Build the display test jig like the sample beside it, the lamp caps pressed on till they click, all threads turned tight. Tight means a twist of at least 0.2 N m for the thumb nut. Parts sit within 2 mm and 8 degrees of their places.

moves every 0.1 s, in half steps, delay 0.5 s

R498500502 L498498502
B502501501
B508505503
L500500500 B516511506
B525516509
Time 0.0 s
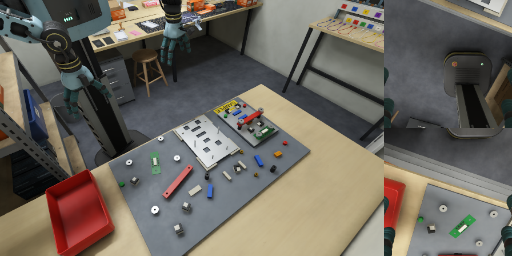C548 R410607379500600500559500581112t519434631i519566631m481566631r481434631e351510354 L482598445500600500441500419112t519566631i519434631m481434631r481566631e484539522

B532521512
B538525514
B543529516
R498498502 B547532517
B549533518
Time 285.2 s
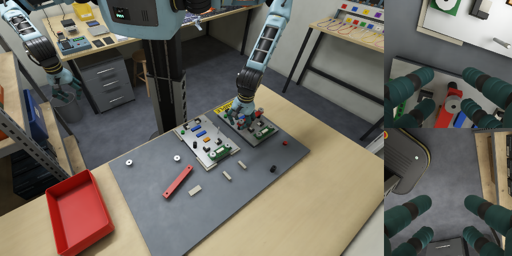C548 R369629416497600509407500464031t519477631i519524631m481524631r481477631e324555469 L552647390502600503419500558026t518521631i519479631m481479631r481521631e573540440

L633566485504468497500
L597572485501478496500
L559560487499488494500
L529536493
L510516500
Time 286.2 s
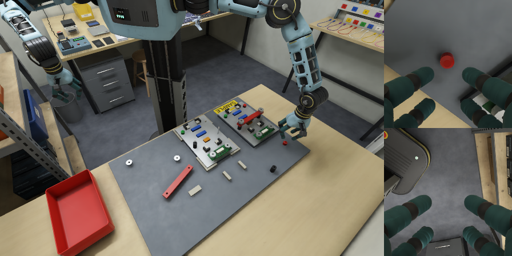C548 R369629415497600509407500464031t519477631i519524631m481524631r481477631e324555469 L604661385501600509402499519027t518521631i519479631m481479631r481521631e569550420

hold
hold
L496496503
hold
hold
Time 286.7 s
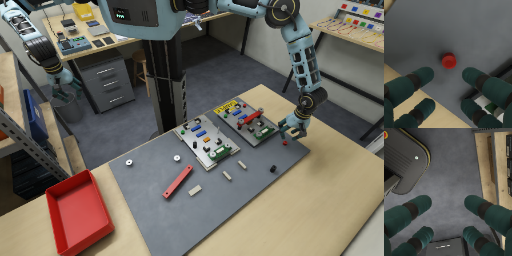C548 R369629416497600509407500464031t519477631i519524631m481524631r481477631e324555469 L604661385501600509402500519027t518521631i519479631m481479631r481521631e569550419

hold
hold
L501510504
L501524504
L501536506
L499540504t500495500i500505500m500504500r500496500
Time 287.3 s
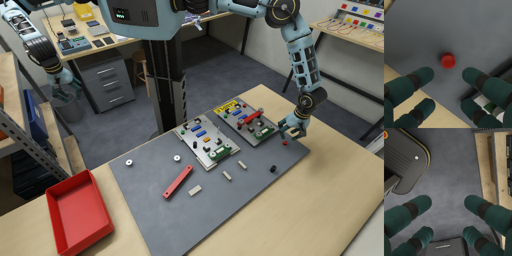C548 R369629416497600509407500464031t519477631i519524631m481524631r481477631e324555469 L604661385501600509402500519027t518521631i519479631m481479631r481521631e569550420

L499536504e485532480
L499528504i500505500r500496500
L499516504t500495500i500505500m500504500r500496500
Lt500495500i500505500m500504500r500496500
Lt500498500i500502500m500504500r500496500
Lt500501500i500500499m500504500r500496500
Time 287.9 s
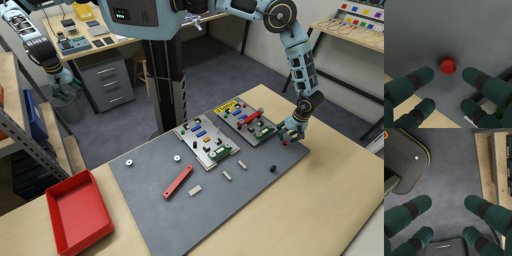C548 R369629416497600509407500464031t519477631i519524631m481524631r481477631e324555469 L604666386501600509402500519025t518521631i519479631m481479631r481521631e567553415

Li500500499m500504500r500496500
Lm500504500r500496500
Lm500504500r500496500
Lm500504500r500496500
Lm500504500r500496500
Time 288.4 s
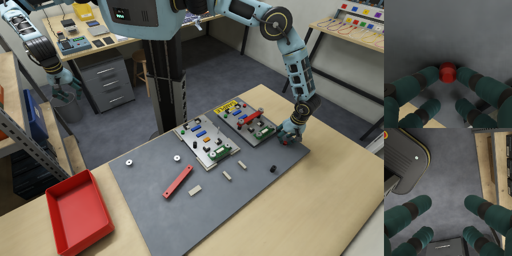C548 R369629416497600509407500464031t519477631i519524631m481524631r481477631e324555469 L604670386501600509402500519015t518515631i519484632m481486631r481515631e565557413

Lm500504500r500496500
Lt500496499i500504499m500503499r500497499
Lt500492497i500510497m500508496r500492496
Lt500489496i500516494m500513493r500487493
Lt500490496m500513493r500487493
Lt500490496i500516493m500513493r500487493
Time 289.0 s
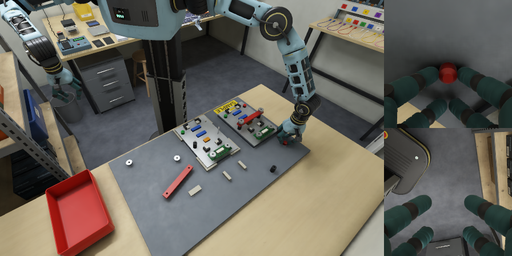C548 R369629416497600509407500464031t519477631i519524631m481524631r481477631e324555469 L604670386501600509402500519017t518516631i519483631m481492631r481508631e565557413

hold
L498490502
L498474502
L485448510500502500500
Re500500498 L461414520500506500500e542420588
L424396534500512500500
